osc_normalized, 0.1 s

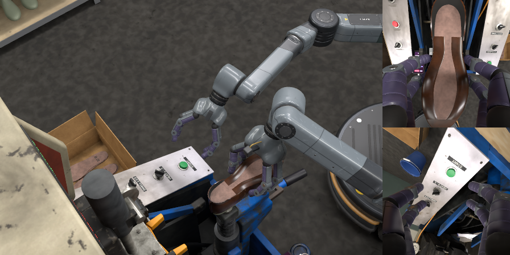R 829 264 667, 45 52 -73, -89 27 -36, 95, tips 22 -57 176, 22 57 176, -22 57 176, -22 -57 176. L 620 479 869, 33 32 -89, 71 -70 1, 68, tips 22 45 176, 22 -42 176, -22 -45 176, -22 44 176. Camera 583 1131 2130, 15 -53 -83, -99 -15 -8

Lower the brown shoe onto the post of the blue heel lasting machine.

[0.000, 0.000, 0.000, 0.000, 0.000, 0.000, -0.26, 0.000, 0.000, 0.000, 0.000, 0.000, 0.000, 0.000, 0.000, 0.000, 0.000, 0.000, 0.000, 0.000, 0.000, 0.000, 0.000, 0.000, 0.000, -0.24, 0.000, 0.055, 0.000, 0.000, -0.054, 0.000, 0.000, -0.067, 0.000, 0.000, 0.068, 0.000]
